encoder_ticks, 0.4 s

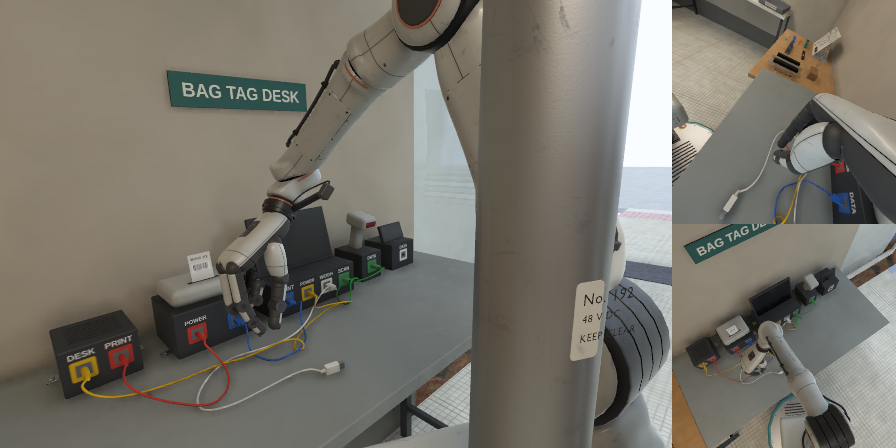R joints -21 17 105 -118 -88 103, 420 266 974, -17 -12 -98, -39 92 -4, 0, tips 21 53 177, 23 80 178, 9 62 106, -14 57 94, -30 55 84. Torso joints 499. Base. Camera -187 278 1268, 95 -23 -20, -24 -97 -5
1811,2240,3247,702,1045,3216,0,21,53,177,23,80,178,9,62,106,-14,57,94,-30,55,84,499,0,0,2048

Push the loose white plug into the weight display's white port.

1728,2337,3114,628,833,3222,0,22,53,177,22,81,178,9,62,105,-14,57,94,-30,55,84,499,0,0,2048
